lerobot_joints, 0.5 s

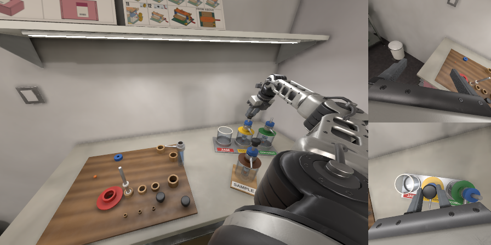R joints 92 102 -80 53 -91 77 -15, 248 -791 1079, 33 -22 -92, -56 -83 -1, 32. L joints 130 81 -117 139 -123 56 59, 450 248 1169, 82 -17 -54, -20 -98 1, 110. Torso joints 471. Base. Head -48 29. Camera 101 -67 1371, 59 -65 -48, -74 -67 0
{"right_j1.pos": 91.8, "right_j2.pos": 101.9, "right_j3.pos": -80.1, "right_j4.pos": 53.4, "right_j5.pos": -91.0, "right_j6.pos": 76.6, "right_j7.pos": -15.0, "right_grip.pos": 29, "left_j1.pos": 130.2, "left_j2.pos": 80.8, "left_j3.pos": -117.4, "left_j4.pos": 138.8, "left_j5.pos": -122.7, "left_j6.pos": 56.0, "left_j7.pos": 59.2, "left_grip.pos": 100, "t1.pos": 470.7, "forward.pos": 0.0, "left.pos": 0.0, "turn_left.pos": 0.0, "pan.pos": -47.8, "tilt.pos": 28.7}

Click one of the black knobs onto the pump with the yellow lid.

{"right_j1.pos": 90.5, "right_j2.pos": 101.1, "right_j3.pos": -87.0, "right_j4.pos": 51.3, "right_j5.pos": -85.6, "right_j6.pos": 71.0, "right_j7.pos": -16.4, "right_grip.pos": 0, "left_j1.pos": 130.2, "left_j2.pos": 79.5, "left_j3.pos": -117.3, "left_j4.pos": 138.6, "left_j5.pos": -122.8, "left_j6.pos": 56.4, "left_j7.pos": 60.2, "left_grip.pos": 100, "t1.pos": 469.6, "forward.pos": 0.1, "left.pos": 0.0, "turn_left.pos": 0.0, "pan.pos": -47.7, "tilt.pos": 28.6}
